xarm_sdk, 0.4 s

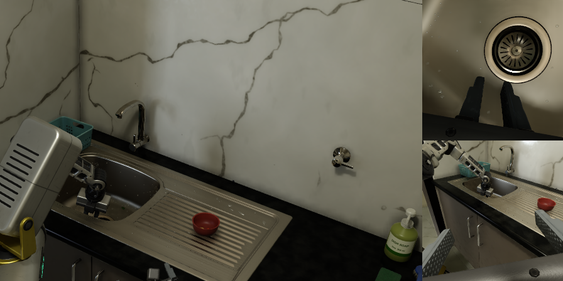R 348 -67 1080, -8 97 -22, 96 14 26, 110. L 228 630 733, -11 25 -96, 94 -29 -18, 24. Camera 223 -1062 2021, 21 85 -48, 98 -19 10
right.set_servo_cartesian([347.8, -67.2, 1080.2, 130.9, -70.0, 145.8])
right.set_gripper_position(850)
left.set_servo_cartesian([227.7, 630.4, 732.5, -169.3, -11.7, 70.6])
left.set_gripper_position(185)

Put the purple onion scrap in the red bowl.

right.set_servo_cartesian([347.8, -67.3, 1080.2, 130.9, -70.0, 145.7])
left.set_servo_cartesian([207.7, 618.1, 730.9, -171.5, -0.7, 57.4])
